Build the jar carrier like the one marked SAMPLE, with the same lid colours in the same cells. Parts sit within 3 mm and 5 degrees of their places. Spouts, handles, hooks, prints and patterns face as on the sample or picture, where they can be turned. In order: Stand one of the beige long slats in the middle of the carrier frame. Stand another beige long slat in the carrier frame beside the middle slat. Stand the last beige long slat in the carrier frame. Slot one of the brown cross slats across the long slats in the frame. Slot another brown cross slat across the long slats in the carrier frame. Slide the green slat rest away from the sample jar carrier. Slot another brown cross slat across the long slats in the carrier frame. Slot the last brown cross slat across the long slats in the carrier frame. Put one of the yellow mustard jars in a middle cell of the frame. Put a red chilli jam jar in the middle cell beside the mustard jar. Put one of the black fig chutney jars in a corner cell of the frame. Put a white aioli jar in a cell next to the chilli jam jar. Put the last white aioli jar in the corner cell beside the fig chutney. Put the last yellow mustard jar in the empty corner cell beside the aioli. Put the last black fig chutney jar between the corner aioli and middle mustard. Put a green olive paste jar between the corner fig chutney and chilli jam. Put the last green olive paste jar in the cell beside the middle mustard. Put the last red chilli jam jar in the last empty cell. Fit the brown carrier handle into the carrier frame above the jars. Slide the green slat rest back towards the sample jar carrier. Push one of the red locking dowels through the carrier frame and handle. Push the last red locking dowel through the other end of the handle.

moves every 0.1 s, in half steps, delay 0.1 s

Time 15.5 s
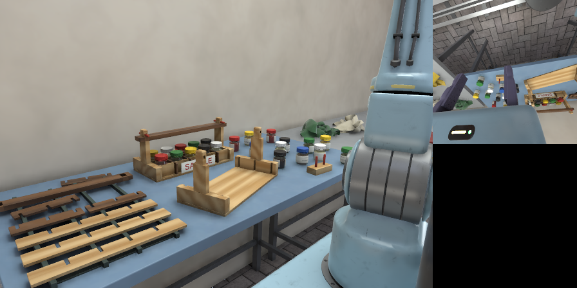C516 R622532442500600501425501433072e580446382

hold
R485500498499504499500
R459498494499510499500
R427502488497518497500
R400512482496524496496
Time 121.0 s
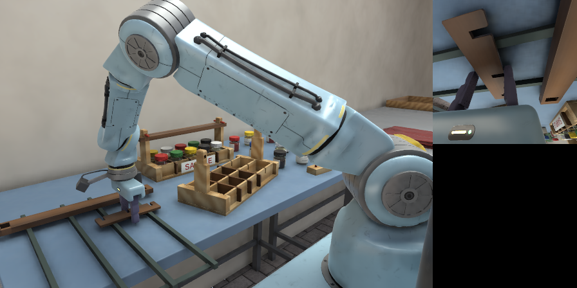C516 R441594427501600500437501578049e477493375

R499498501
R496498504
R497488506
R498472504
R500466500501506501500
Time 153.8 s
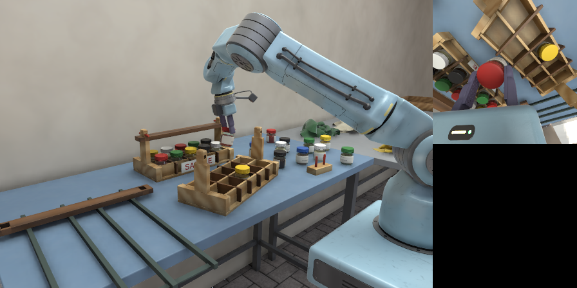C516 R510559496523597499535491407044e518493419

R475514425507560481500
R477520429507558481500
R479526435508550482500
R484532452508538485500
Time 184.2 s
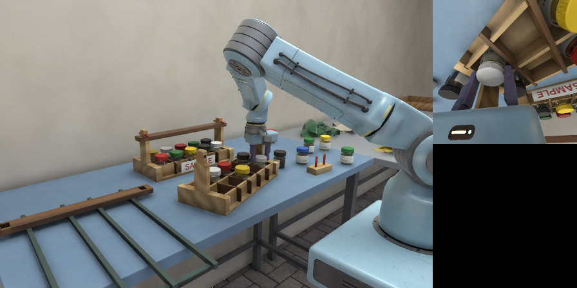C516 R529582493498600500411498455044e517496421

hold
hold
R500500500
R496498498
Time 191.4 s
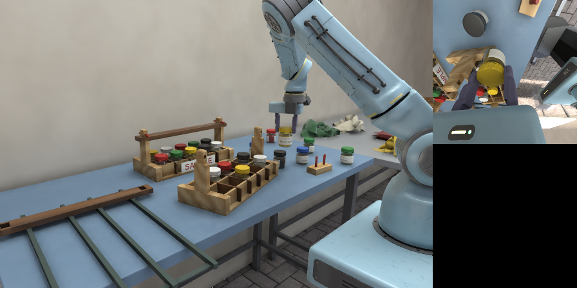C516 R558558497499600500590500457044e538474429

R400492431500460500500
R400494434499460501500
R399496433500460500500
R394498431500458500500e485500433
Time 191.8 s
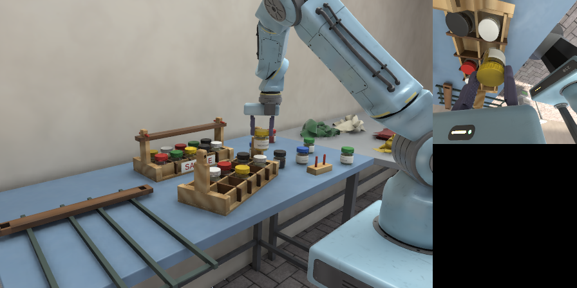C516 R536557482500600499599500487044e535470411

R397500431500458500500e485506438
R398504435499458501500
R397506434499458501500
R397512437499460501500
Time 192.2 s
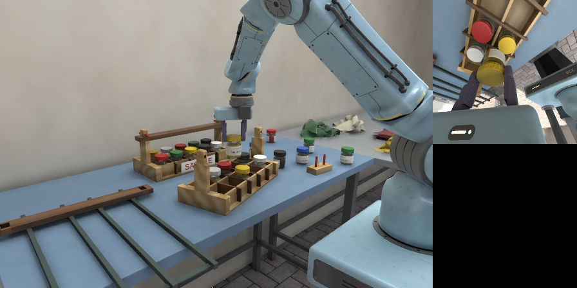C516 R513557467500600499598500519044e532470398

R404520441500464500500
R426532454500472500500
R446540468499478501500
R472544484
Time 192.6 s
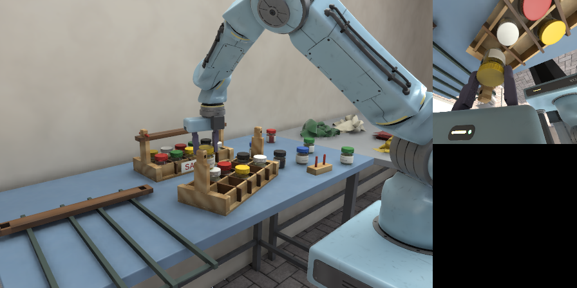C516 R495563455501600499590500543044e528475391

R493538498
R503524500500500500500
hold
hold
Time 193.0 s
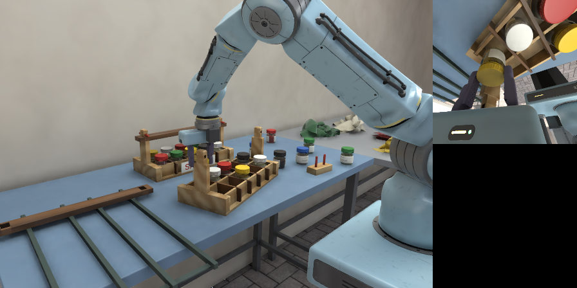C516 R492570453500600499589500546044e524479391

hold
R500514500
R501530499501502501500
R500540500
R501538499
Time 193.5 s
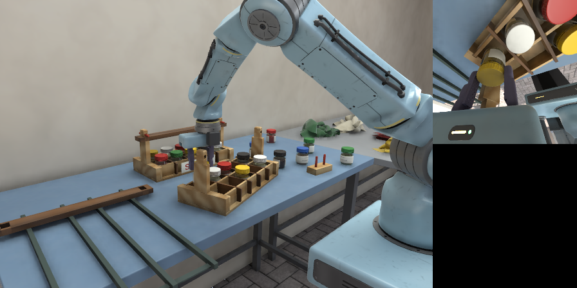C516 R493574453500600499589500545044e522482391

R501530501
R501522501
R500516500
R499512499
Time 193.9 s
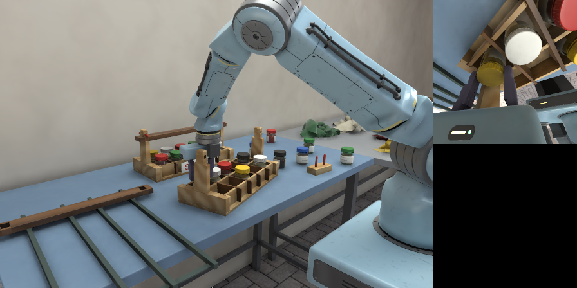C516 R493580454500600500589500545044e520484392

R500506500
hold
hold
R500500500
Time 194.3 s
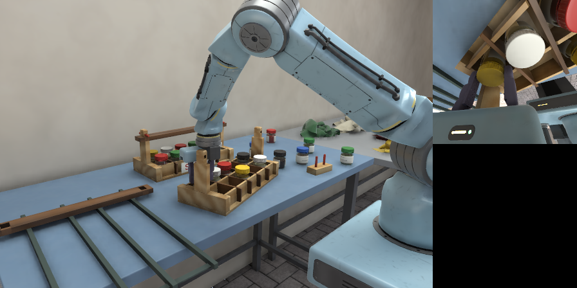C516 R493582453500600499589501545044e520485393

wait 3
R500500500500500500510
R500500500500500500506
hold
hold
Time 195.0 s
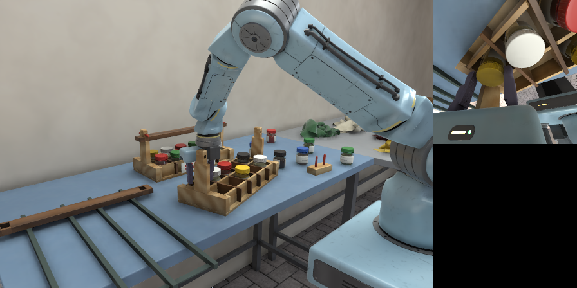C516 R493582453500600499589501545051e520485393

hold
R504500502
R504494502
R501476501
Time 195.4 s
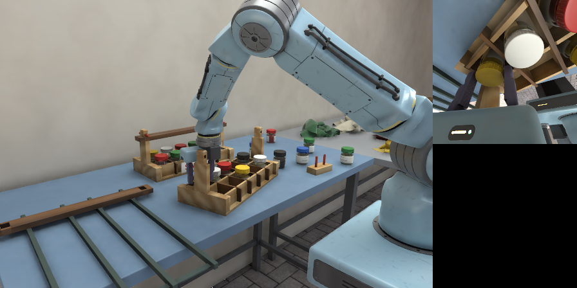C516 R493581454500600499589501545050e520484393

R500456500
R500436500
R500420500
R500400500
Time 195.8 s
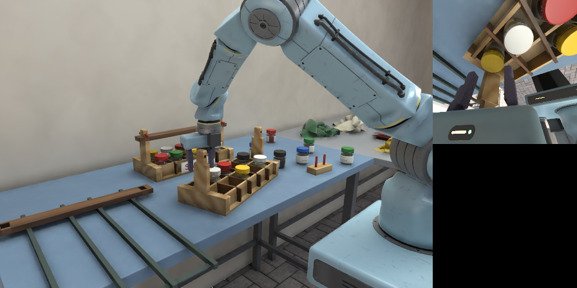C516 R493570454499600500589501545050e523480391

R501392501
R505404509500496500500
R519422524500488500500
R543438550500474500500
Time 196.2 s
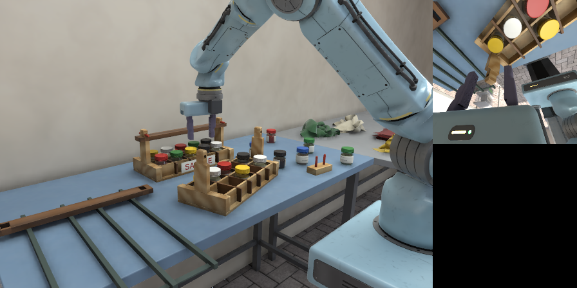C516 R494549455499600500588501547050e533470390

R563454573500464500500
R574470584499458499500
R575482586499456499500
R579490590500454500500e518494562
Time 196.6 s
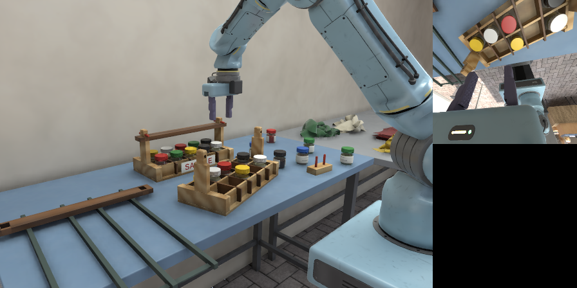C516 R510539474500600499568501573050e541463404

R578494589500454500500
R579498590500454500500
R579504590500454500500
R580510592500452500500
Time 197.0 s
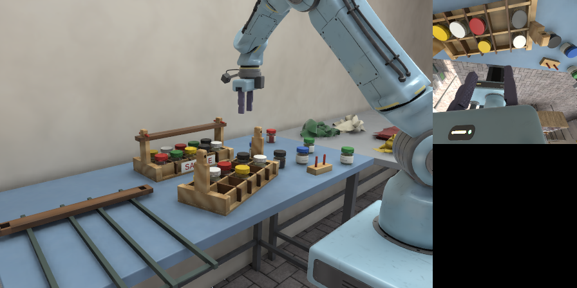C516 R528539494499600499539501592050e546463419

R579514590501452499500
R579520590503454500500
R575528583501456501500
R571538579500458500500
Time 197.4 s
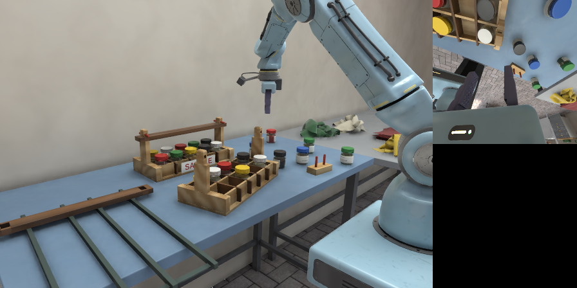C516 R543542511499600500509500600050e549466432

R559550568500464500500
R536564543500478500500
R519574521500488500500
R505580506
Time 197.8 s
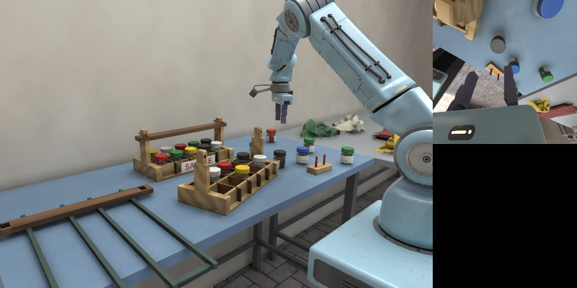C516 R553555523499600500486500599050e553473447

R501574499
R499560499
R500540500
R500516500
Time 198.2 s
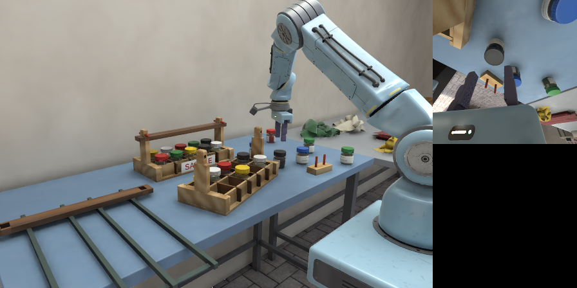C516 R554570524499600500485500599050e550480453

hold
hold
R500524500e488514505
R503548500
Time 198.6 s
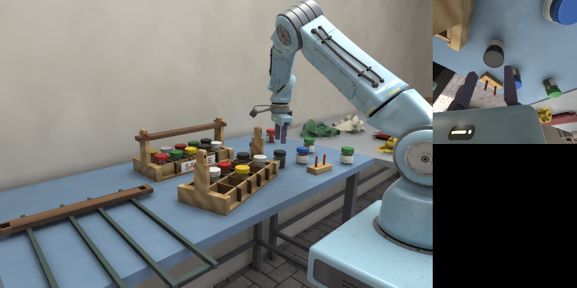C516 R554572524499600500486500599050e549482453

R503554500
R503544500501500501500
R500532497
R500522494
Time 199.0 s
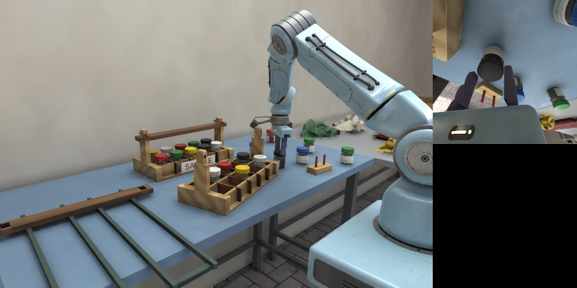C516 R554582524499600500486499599050e547486456

R500510494
R500504497
hold
hold
R500500500500500500460
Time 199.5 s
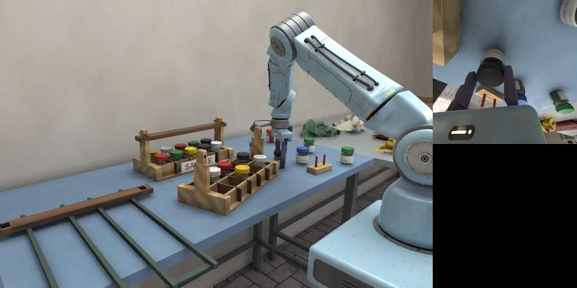C516 R554584523498600500486499599050e547487457

R500500500500500500460
R500500500500500500460
R500500500500500500490
R500496500500500500490
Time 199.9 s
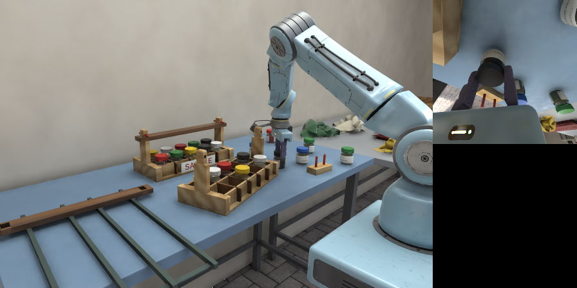C516 R554584523499600500486499599044e547487457

R500476500500500500490
R500448500
R499416501
R500390503
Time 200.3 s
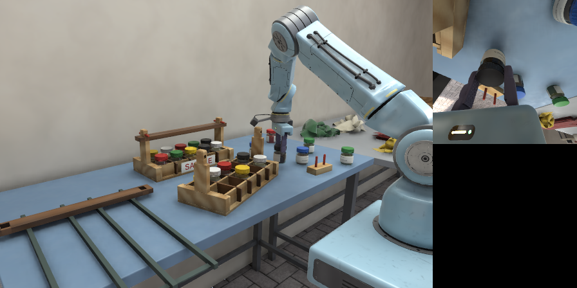C516 R554576523498600500485499599044e548484455

R500378500
R499380499500502500500
R496400496500510500500
R492418488500522500500
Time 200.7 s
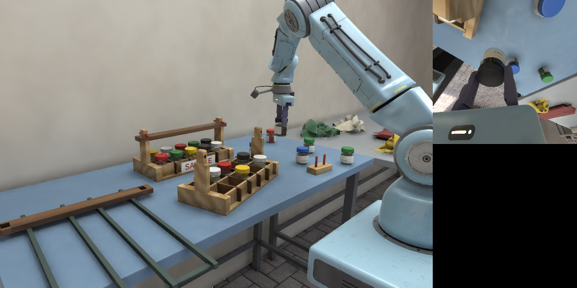C516 R554550523498600501487499599044e553473447

R486446475499538499500
R480464466499554499500
R479480462500562500500
R478488461500564500500
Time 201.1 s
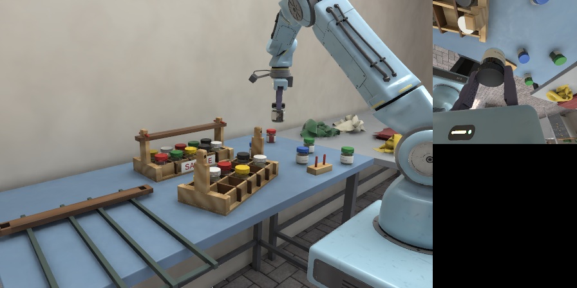C516 R551540517499600500520500598044e553468440

R477494459499564501500
R476498462497564500500
R479500462499562499500
R478504461500564500500
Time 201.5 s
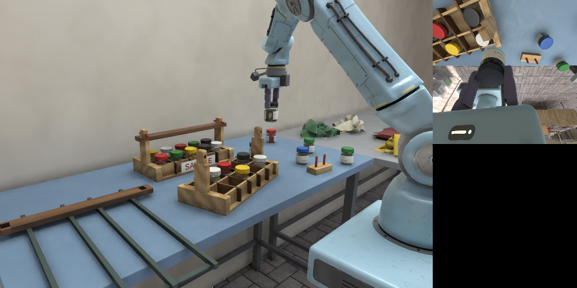C516 R546539507499600499568501574044e548465429

R477504459500566500500
R478506461499564499500e474506462
R478510461499564499500
R477510459500564500500
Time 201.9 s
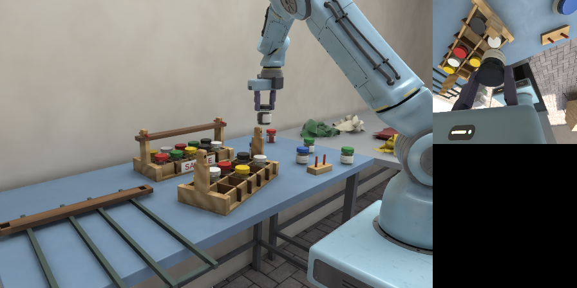C516 R541540499500600499593501538044e545465423

R478512461500562500500
R478514461500562500500
R476518462500564500500
R478520461500564500500
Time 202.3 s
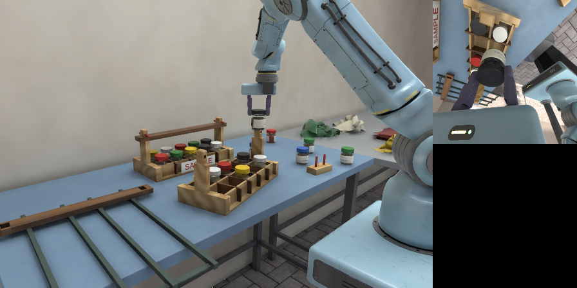C516 R536543491499600499600501490044e540467415

R478526461500566497500
R477530459500564497500
R478540461500562500500
R482550468500556500500
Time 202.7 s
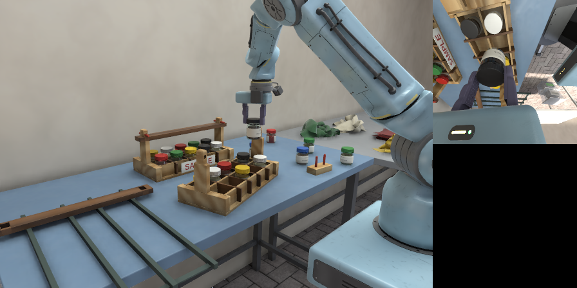C516 R531551481500600499580499440044e532471406

R488568478500536500500
R493578490500516500500e463540507
R500568497
R500548500
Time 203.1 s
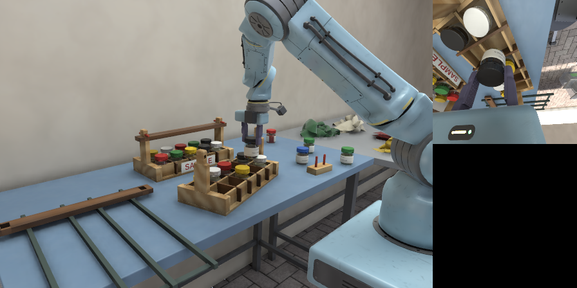C516 R529565478500600498568499426044e527477405

R501524499
hold
hold
hold
R501512501503500500500
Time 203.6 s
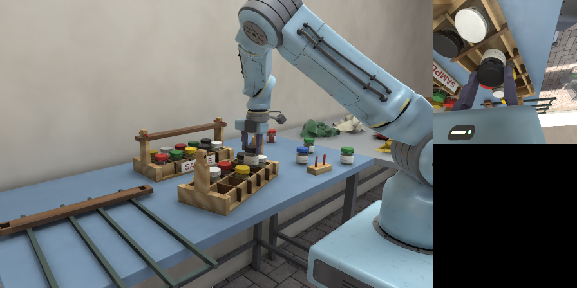C516 R529569478500600498568499426044e524480407

R503528500
R501540499503500500500
R500542500
R500534500
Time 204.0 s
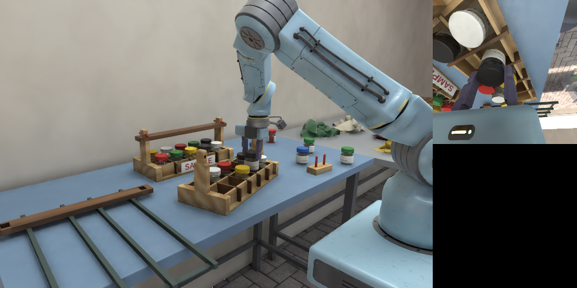C516 R529575478500600500568500426044e522483408

R500524500
R501518499
R500514500
R500508500
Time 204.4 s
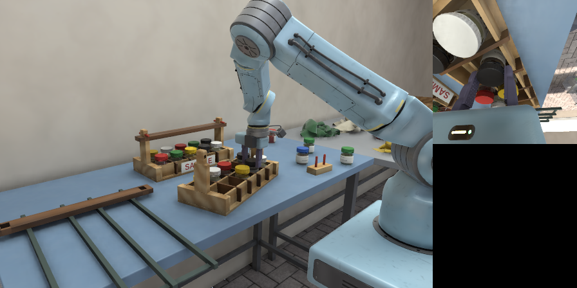C516 R529581478500600501568501426044e520486410

hold
hold
R500500500
hold
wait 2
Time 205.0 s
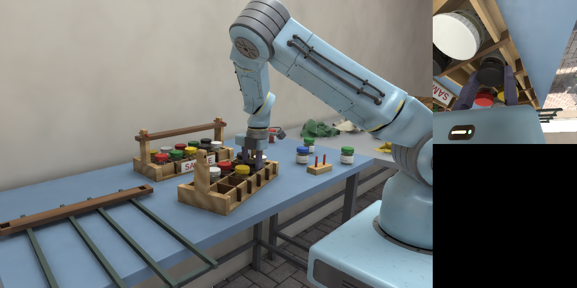C516 R529582478500600501568501426044e520487410

R500500500500500500510
R500500500500500500506
hold
hold
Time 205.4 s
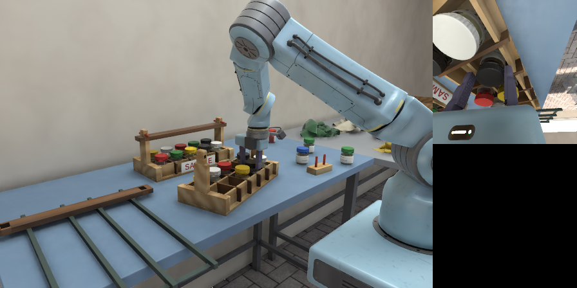C516 R529582478500600501568501426050e520487410

hold
R503500497
R503492497
R501474499
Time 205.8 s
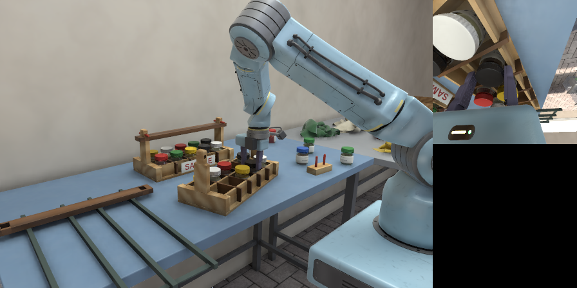C516 R530582477500600501568500426050e520487410

R500456500
R501442499
R515438505500496500500
R543444518500490500500
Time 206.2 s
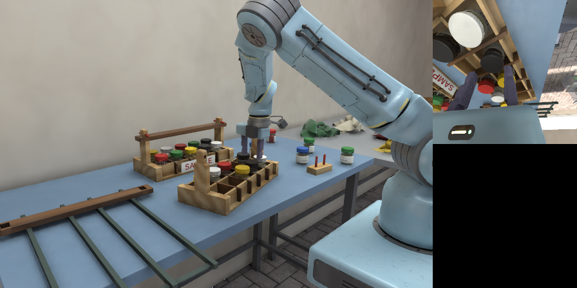C516 R530571477500600501568501427050e523481407

R571454530499484501500
R597466542497478500500
R608480548499474499500e534484561
R611488554500472500500e533490570
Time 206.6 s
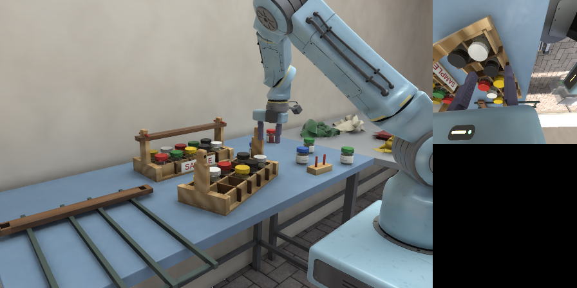C516 R551562486499600500579500439050e533473417

R608492554500474500500
R608496556500474500500
R606500561500472500500
R603502566500472500500
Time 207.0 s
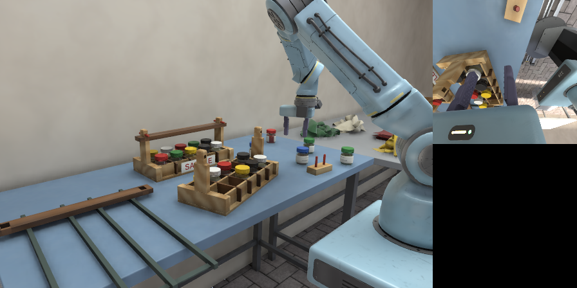C516 R571561497499600500589501454050e540472430

R598506570500472500500
R598508576500472500500
R591510580500474500500e552536588
R582512585500472500500
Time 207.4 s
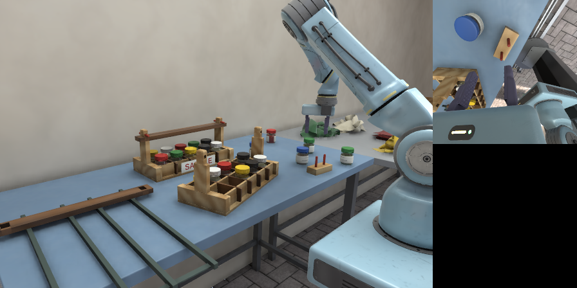C516 R595562516499600500597501476050e555478454

R573516593500472500500
R561516601500476500500
R543518607500478500500
R516520610500480500500
